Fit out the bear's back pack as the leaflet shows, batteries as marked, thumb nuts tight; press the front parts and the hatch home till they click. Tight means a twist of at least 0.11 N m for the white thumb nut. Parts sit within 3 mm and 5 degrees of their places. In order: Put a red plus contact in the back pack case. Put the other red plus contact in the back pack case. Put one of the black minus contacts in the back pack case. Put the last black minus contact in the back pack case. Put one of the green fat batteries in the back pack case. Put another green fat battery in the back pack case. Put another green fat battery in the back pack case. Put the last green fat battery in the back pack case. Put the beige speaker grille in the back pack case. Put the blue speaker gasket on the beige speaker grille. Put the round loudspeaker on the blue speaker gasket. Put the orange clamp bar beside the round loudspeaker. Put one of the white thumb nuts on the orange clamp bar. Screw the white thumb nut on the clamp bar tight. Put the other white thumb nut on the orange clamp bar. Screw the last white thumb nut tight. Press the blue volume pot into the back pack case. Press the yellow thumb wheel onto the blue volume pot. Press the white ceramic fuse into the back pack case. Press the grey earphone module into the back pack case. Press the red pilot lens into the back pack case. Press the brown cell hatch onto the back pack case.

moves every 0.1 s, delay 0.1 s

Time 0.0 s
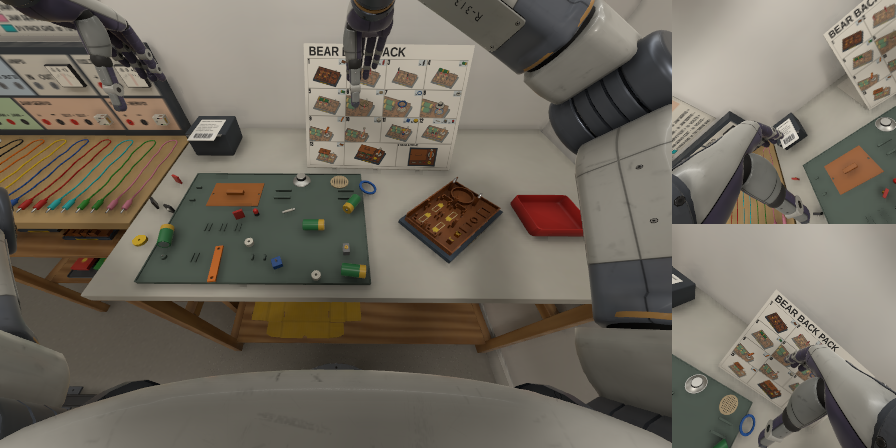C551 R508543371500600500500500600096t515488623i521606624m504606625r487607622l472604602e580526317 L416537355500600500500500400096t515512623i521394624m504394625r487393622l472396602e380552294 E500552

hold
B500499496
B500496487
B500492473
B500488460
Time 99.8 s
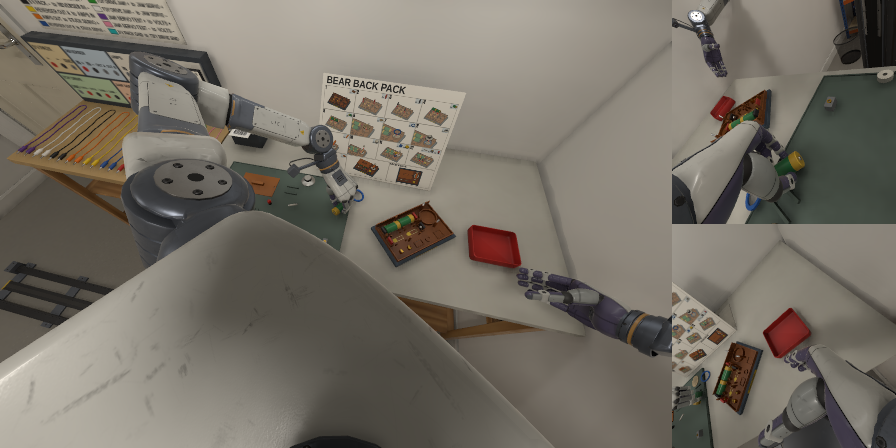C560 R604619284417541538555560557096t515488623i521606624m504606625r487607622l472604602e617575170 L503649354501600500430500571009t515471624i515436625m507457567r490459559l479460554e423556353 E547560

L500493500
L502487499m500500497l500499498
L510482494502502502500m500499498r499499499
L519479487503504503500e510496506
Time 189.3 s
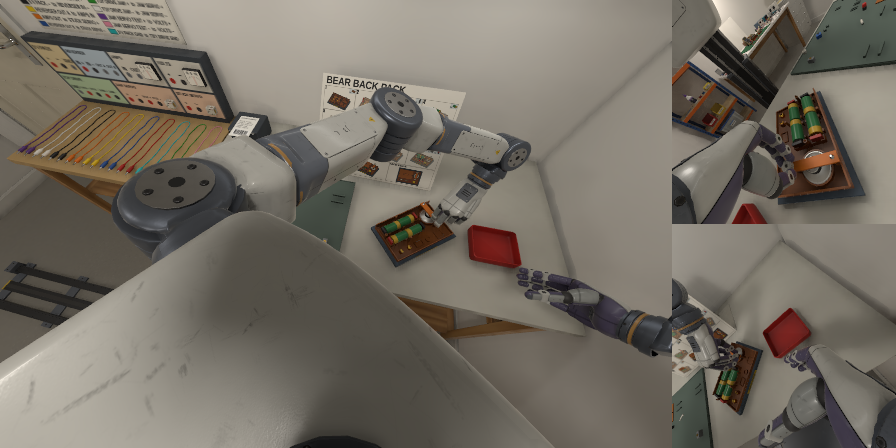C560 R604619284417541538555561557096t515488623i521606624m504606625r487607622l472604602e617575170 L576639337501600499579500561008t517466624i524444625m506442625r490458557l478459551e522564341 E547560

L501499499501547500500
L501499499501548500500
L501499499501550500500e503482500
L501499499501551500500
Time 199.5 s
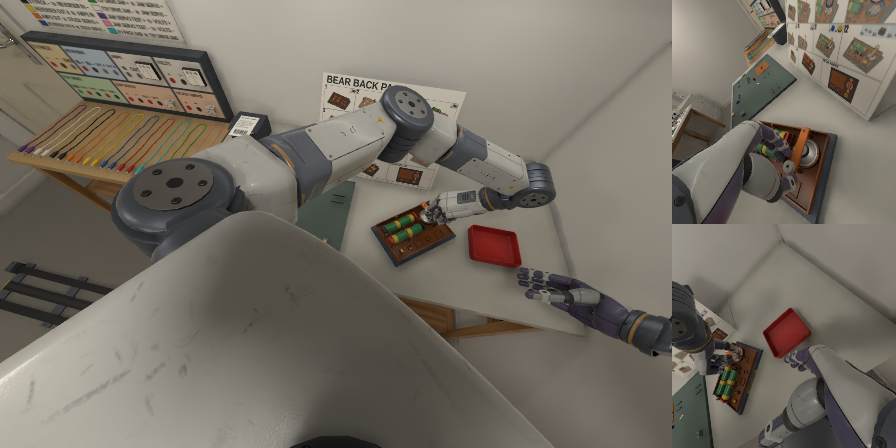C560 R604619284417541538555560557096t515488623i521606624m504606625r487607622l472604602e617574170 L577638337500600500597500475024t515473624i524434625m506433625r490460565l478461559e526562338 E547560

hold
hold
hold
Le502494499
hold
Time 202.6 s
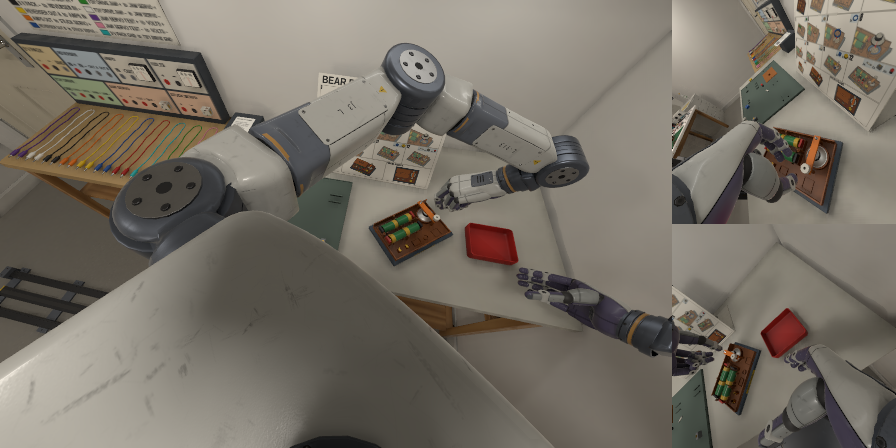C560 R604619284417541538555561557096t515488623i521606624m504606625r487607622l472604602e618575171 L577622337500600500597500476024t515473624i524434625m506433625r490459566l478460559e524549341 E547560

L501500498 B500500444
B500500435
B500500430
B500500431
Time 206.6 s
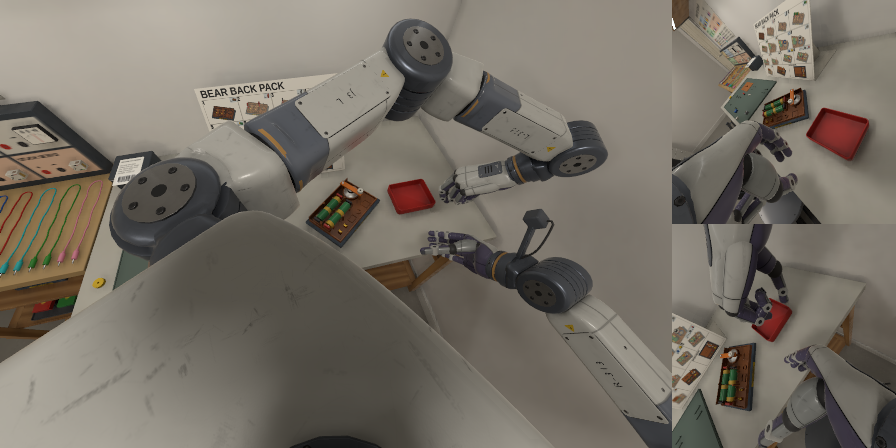C560 R556619309413541529549561562096t515488623i521606624m504606625r487607622l472604602e615589201 L577614337500600500597500476024t515473624i523434625m506433625r490459566l478460559e525542341 E547560

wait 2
L500500499
L500501498498499499500
L501502495495498497500
L501503492491496495500e494498506
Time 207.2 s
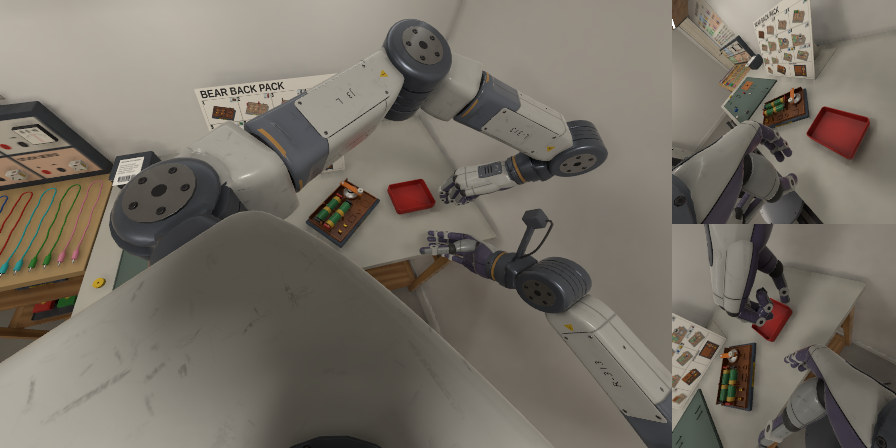C560 R556619309413541529549561562096t515488623i521606624m504606625r487607622l472604602e615589201 L577614337501600498597499477024t515473624i523434625m506433625r490459566l478460559e525543341 E547560

Re502497501 L503503488487495493500e491498508
L505502484484493491500e487500511
L506500479480491489500e483501514
L508497476477488487500e480501516
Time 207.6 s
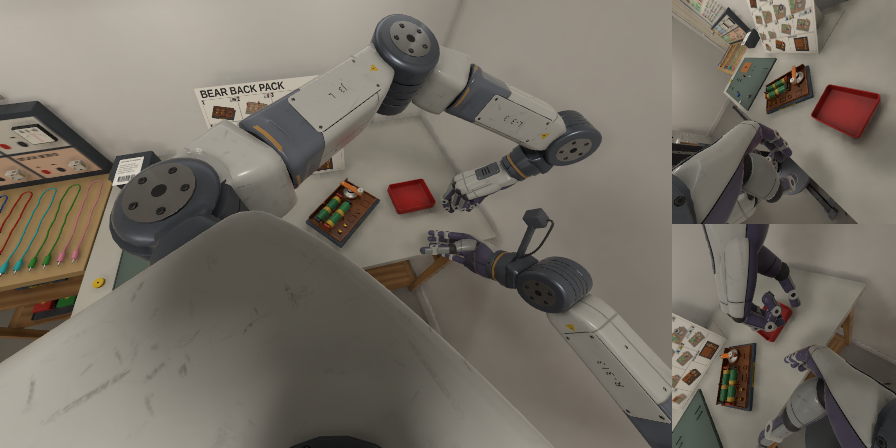C560 R556619309413541529549560562096t515488623i521606624m504606625r487607622l472604602e616588202 L579615330513597480598484487024t515473624i523434625m506433625r490459566l478460559e522542344 E547560

L510493475474485485500e476500518
L512489475472481484500e474502519
L513485476470477484500e467505521
L514480480469472484500e463510522
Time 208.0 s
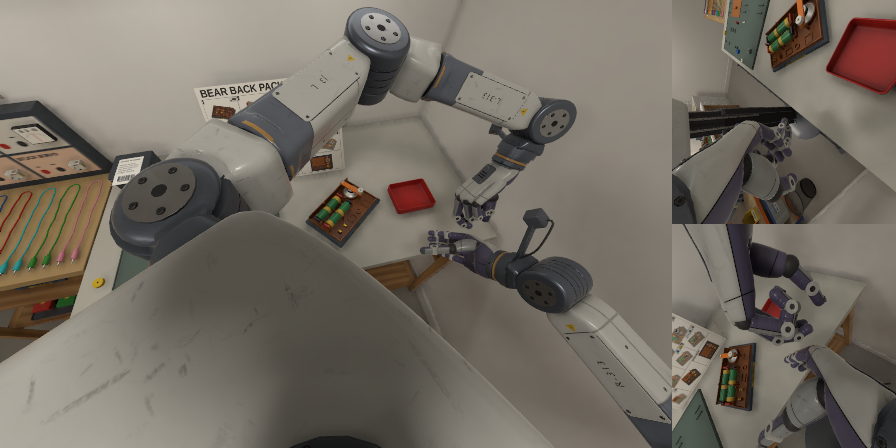C560 R556619309413541529549561562096t515488623i521606624m504606625r487607622l472604602e616588202 L584611319540579454592465519024t515473624i523434625m506433625r490459566l478460559e513542351 E547560

L515475488468468486500e459511522
L514471498468464488500e457511520
L514468511468461490500e454512518
L512467525467458493500e449512516
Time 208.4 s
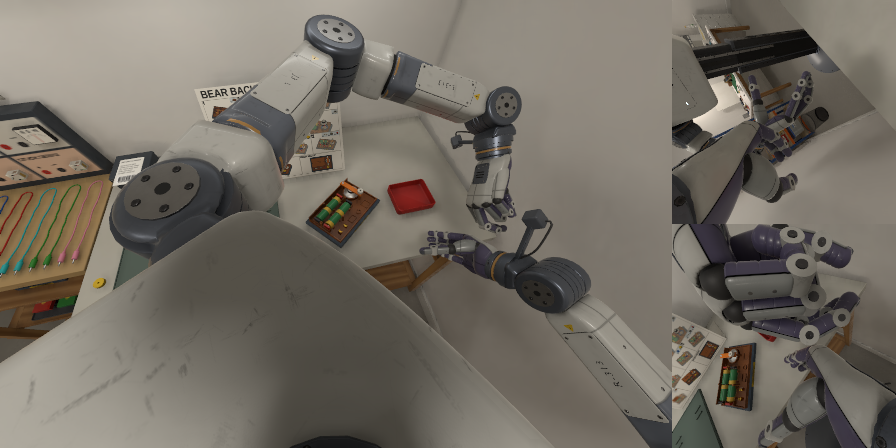C560 R556620309413541529549561562096t515488623i521606624m504606625r487607622l472604602e616589201 L592600315575547453563470571024t515473624i523434625m506433625r490459566l478460559e497547359 E547560

L508470538467455496500e447511513
L502475551468454500500e446512509
Re500498500 L493483560469453504500e445510506
L482495565469454508500e446507503
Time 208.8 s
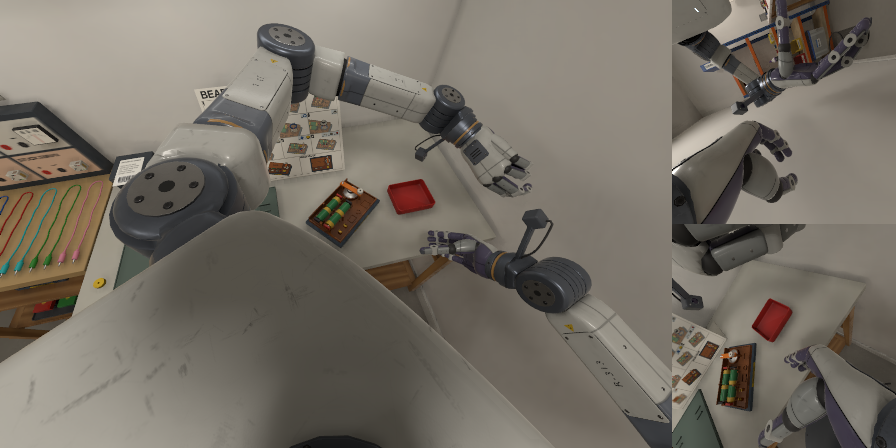C560 R556620309413541529549561562096t515488623i521606624m504606625r487607622l472604602e616589201 L595589333595532492506508599024t515473624i523434625m506433625r490459566l478460559e477551364 E547560

L471506567469455512500e444509499
L462514564471457514500e447504496
L452524556472460516500
L444532545472463519500
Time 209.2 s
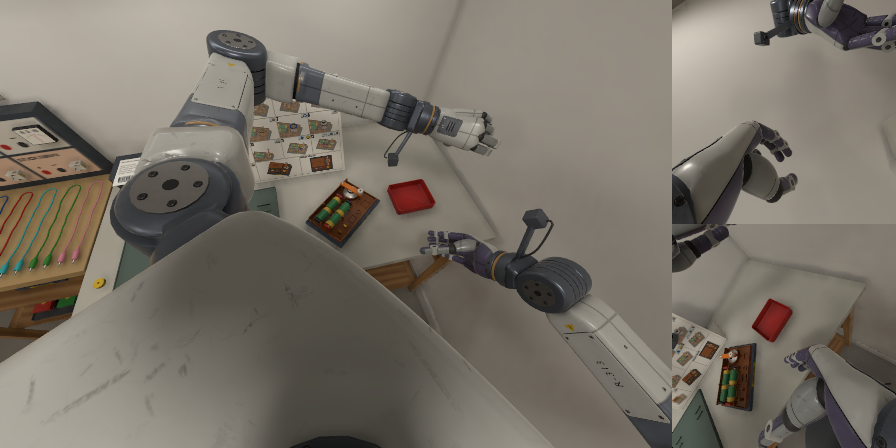C560 R556619309413541529549561562096t515488623i521606624m504606625r487607622l472604602e616588201 L582591361579553531444542572024t515473624i523434625m506433625r490459566l478460559e455552364 E547560

L440534534473466520500e453501488
L438535521474470520500e459500487
L437535510476474521500e461499486
L439531501478478520500
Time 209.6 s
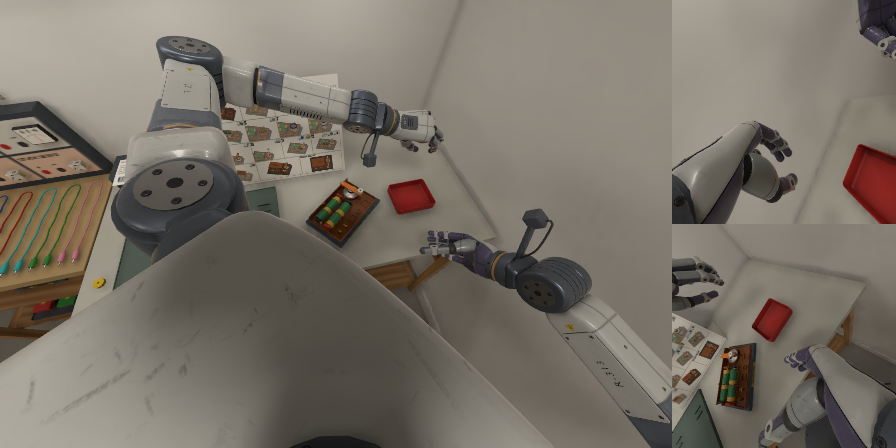C560 R556619309413541529549561562096t515488623i521606624m504606625r487607622l472604602e616588202 L556607374544583533410539521024t515473624i523434625m506433625r490459566l478460559e436553360 E547560

L443527493479481519500
L449522488481484517500
L456518486483487515500
L464513486486490512500
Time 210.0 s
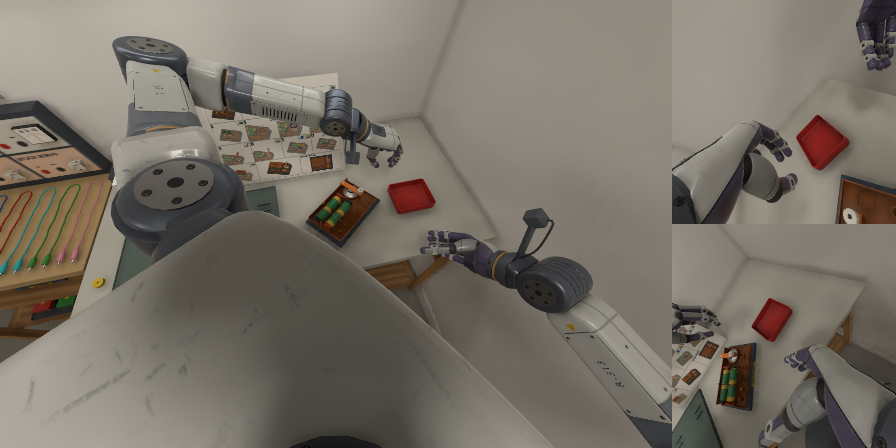C560 R556619309413541529549561562096t515488623i521606624m504606625r487607622l472604602e616588202 L532618370514598515402516488024t515473624i523434625m506433625r490459566l478460559e424551354 E547560

R500500500 L471509487489493510500
L479506489492495507500
L488504494495497505500
L495502497
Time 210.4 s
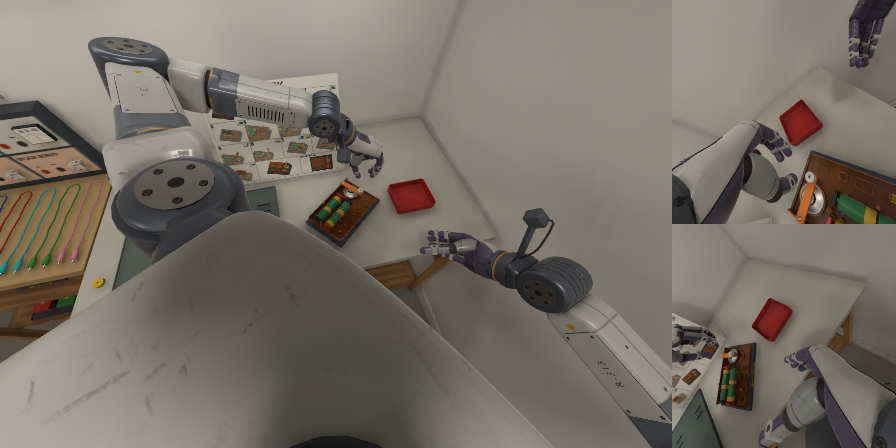C560 R556619309413541529549561562096t515488623i521606624m504606625r487607622l472604602e616588202 L520621364501600501403502477024t515473624i523434625m506433625r490459566l478460559e418549351 E547560

hold
hold
hold
L500496500t500501500i500499500m500499500
L500495500
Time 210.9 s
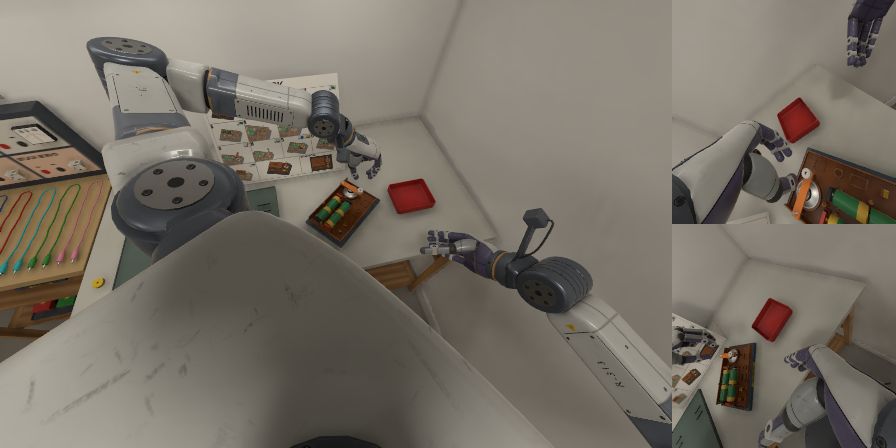C560 R556619309413541529549561562096t515488623i521606624m504606625r487607622l472604602e616588202 L519622364500600500403500477024t515473624i523434625m506433625r490459566l478460559e417549350 E547560

L500507500
L500523500
L500528500
L500523501
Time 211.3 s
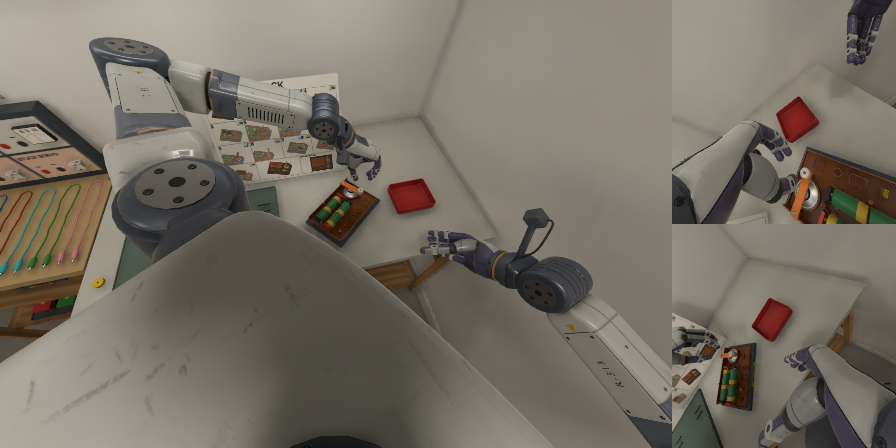C560 R556619309413541529549560562096t515488623i521606624m504606625r487607622l472604602e616588202 L519625364500600500403500477026t515473624i524433625m506432625r490459566l478460559e418550351 E547560

L500515501
L500510500
hold
hold
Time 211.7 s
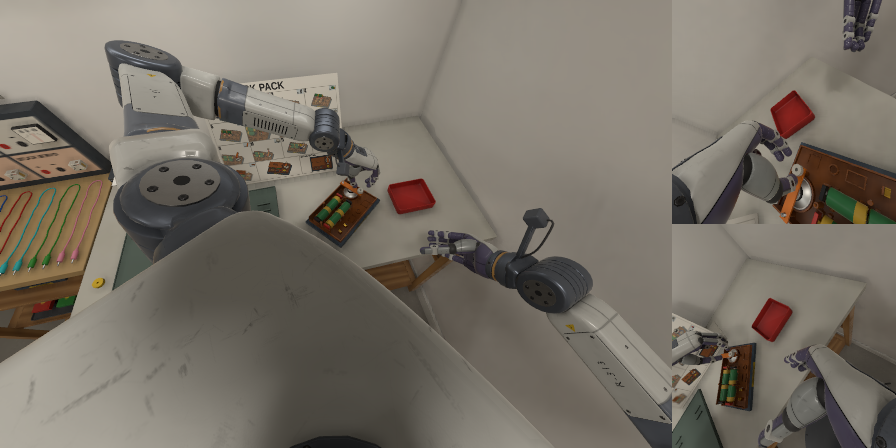C560 R556619309413541529549561562096t515488623i521606624m504606625r487607622l472604602e616588202 L520632364500600500403500477026t515474624i524433625m506432625r490459566l478460559e420552352 E547560

hold
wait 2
L500503499
L499506499
L499508500
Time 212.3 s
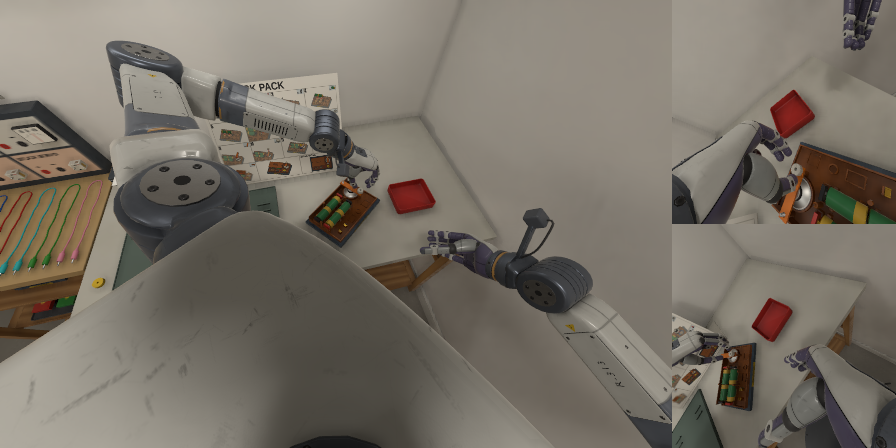C560 R556619309413541529549561562096t515488623i521606624m504606625r487607622l472604602e616588202 L519632364500600500403500477026t515474624i524433625m506432625r490459566l478460559e420552352 E547560

L500509500
L500509499
L500508499
L500506500
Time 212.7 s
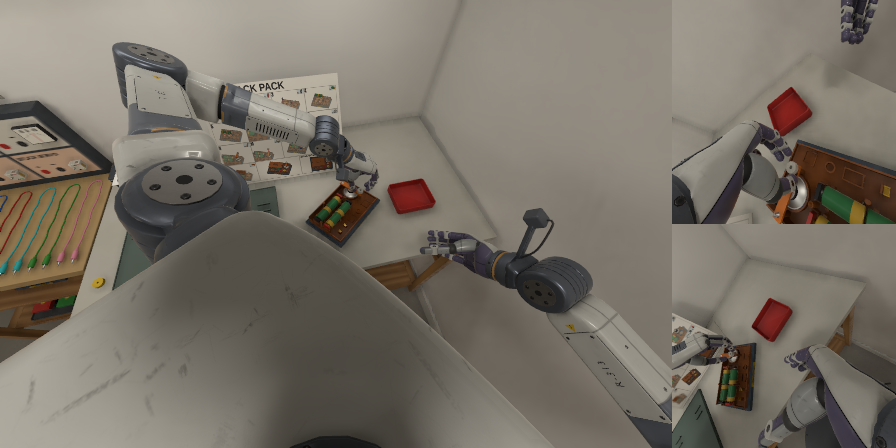C560 R556619309413541529549561562096t515488623i521606624m504606625r487607622l472604602e616588202 L519636363500600500403500477026t515474624i524433625m506432625r490459566l478460559e421553353 E547560

L500505500
hold
hold
hold
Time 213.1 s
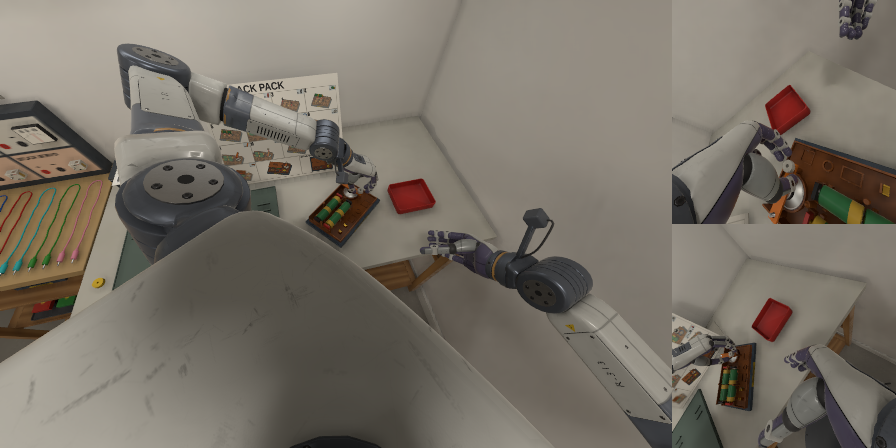C560 R556619309413541529549561562096t515488623i521606624m504606625r487607622l472604602e616588202 L519638363500600500403500477026t515474624i524433625m506432625r490459566l478460559e422553353 E547560

L500501499t500495500i500505500m500505500
L500502498
L500501498500501500500i500505500m500505500
Lt500496500i500505500m500505500
L500500500500501500500t500496500i500505500m500505500
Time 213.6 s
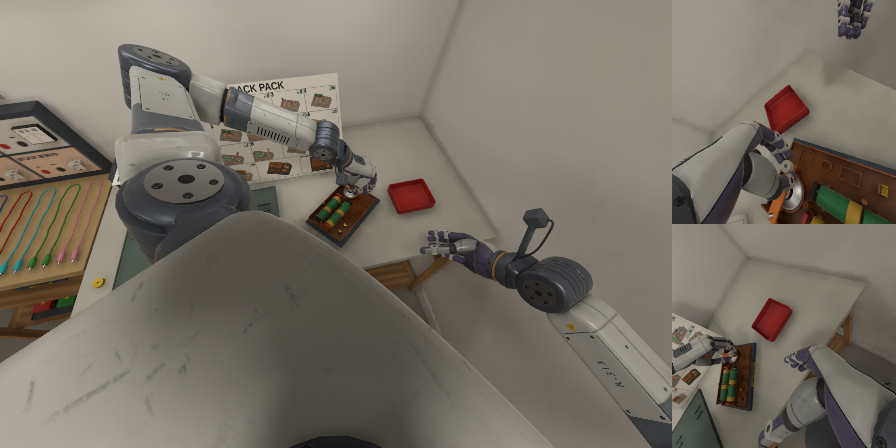C560 R556619309413541529549561562096t515488623i521606624m504606625r487607622l472604602e616588202 L519639363500600500403500477017t515469624i524438625m506437625r490459566l478460559e422553353 E547560

L500501500500503500500t500496500i500505500m500501500
L499501500500509500500t500501500i500506500m500499500
L499501500500515500500i500506500
L500500501500517500500t500493498i499503498m500505498
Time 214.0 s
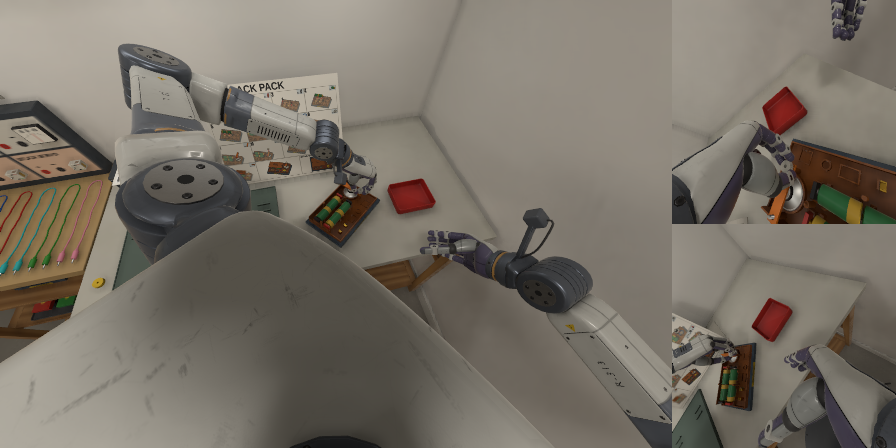C560 R556619309413541529549561562096t515488623i521606624m504606625r487607622l472604602e616588202 L519639363500600500401500483012t515467625i524443626m506439626r490459566l478460559e422553353 E547560

L500500501500517500500t501487496i498504497m500508497r500500497l501500498
L500500500500518500500t501485496i498505497m499508497
L500499500500520500500t500488496r500500497l501500497
L500500500500523500500t499489497m500506498r500500497
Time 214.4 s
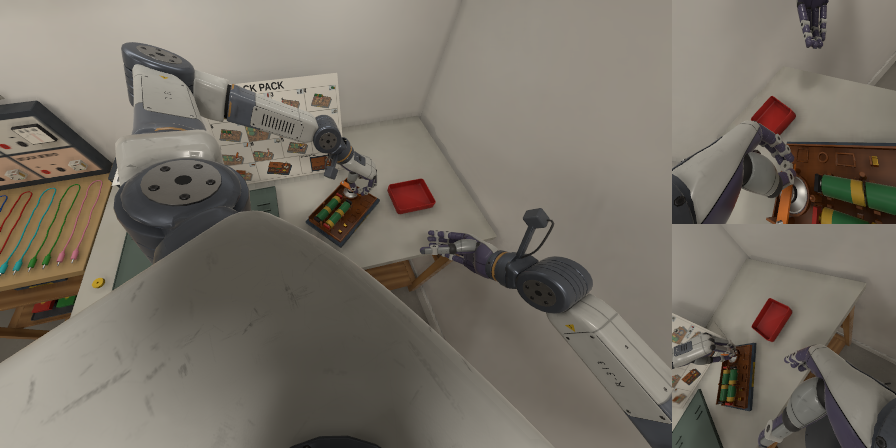C560 R555619309413541529549561562096t515488623i521606624m504606625r487607622l472604602e616588202 L519639363500600500400500507009t516465624i523444625m506440625r490460564l479460558e423553354 E547560

L500500501500526500500l500500498
L500499500500530500500r500500497l500500498
L500500500500535500500t499487496i499507498m499507497l500499498
L500500500500541500500t499485495i499507497m499508496r500499497l500499498
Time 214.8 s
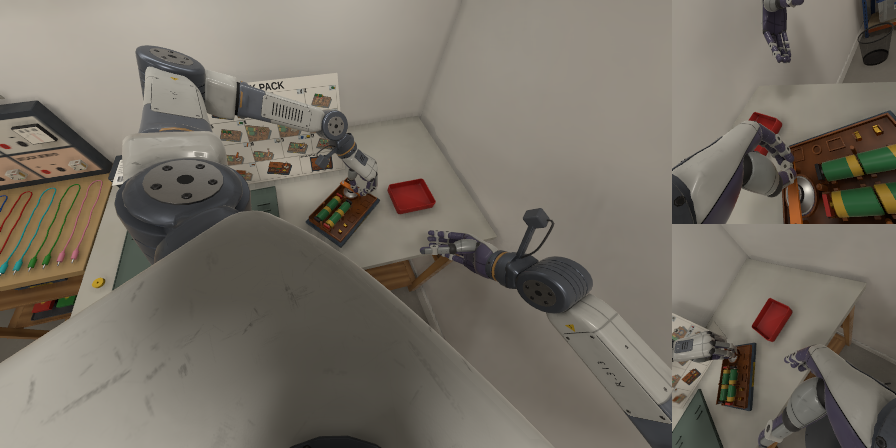C560 R556619309413541529549561562096t515488623i521606624m504606625r487607622l472604602e616588202 L519639363500600500409500542009t516465624i523444625m507440625r490460561l479460555e428555356 E547560

L500500501500546500500t499484494i499507497m499509496l500499498e533507512
L501500501500551500500t499484494r500499498l500499498
L501500500500554500500i499505498r500499498l500499498
L502499500500555500500t498484494e547506510
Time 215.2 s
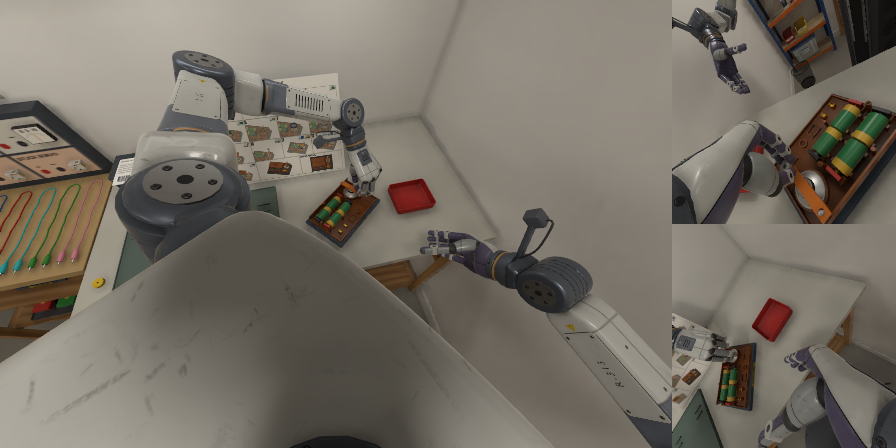C560 R556619309413541529549560562096t515488623i521606624m504606625r487607622l472604602e616588202 L519639363500600500452500588006t517465624i523446624m505441625r490459558l478459552e441559361 E547560

L502499500501556501500
L502499499501557501500t497484494i499504499m501507497r499499499
L502500499501557501500e541499503
L502500498501557501500
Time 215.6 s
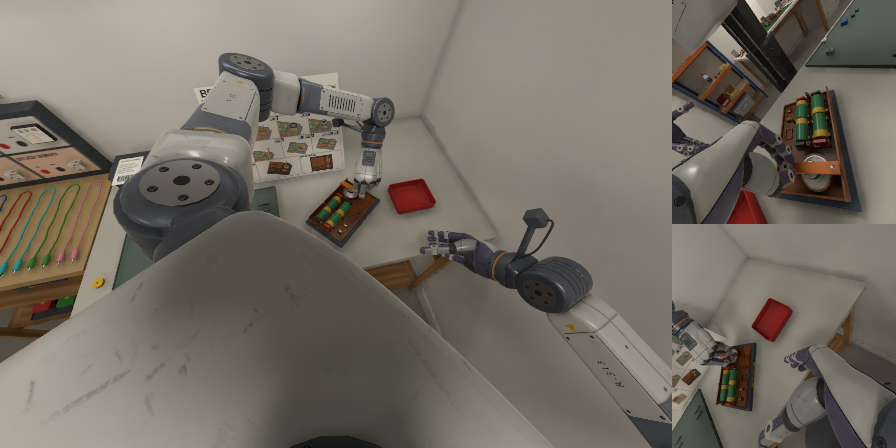C560 R556619309413541529549561562096t515488623i521606624m504606625r487607622l472604602e616588201 L519639363501600500528500596007t517465624i524446624m506441625r490458556l478458551e458561363 E547560

L502499498501556501500
L501499498501552501500t495484494e521496500
L501499498501544501500
L501499498501527501500
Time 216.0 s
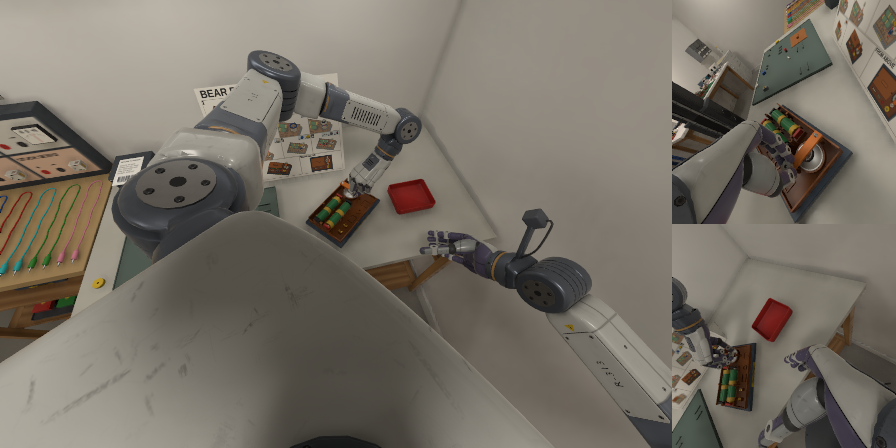C560 R555619309413541529549561562096t515488623i521606624m504606625r487607622l472604602e616588201 L519639364501600500587500550007t518465624i524445625m507441625r490457556l478458551e469560364 E547560

L500500497500511500500
hold
hold
L500499497
